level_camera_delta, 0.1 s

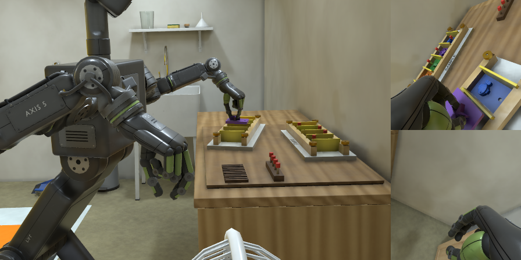R -56 258 733, 0 100 0, 98 0 -19, 14, tips 15 32 124, 24 61 126, 7 62 125, -10 40 66, -21 39 60. L 150 331 1818, 1 100 3, -85 0 52, 6, tips 15 -32 124, 15 -61 126, 7 -45 63, -10 -43 56, -22 -41 51. Base. Camera 445, -1 21 98, 100 3 0

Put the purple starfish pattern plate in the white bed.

R500500500t500500500i501500500m500500500r500500499l500500500 L500506501498502499494t501489497i502511497m500500500r500500500l501500501 B500500500
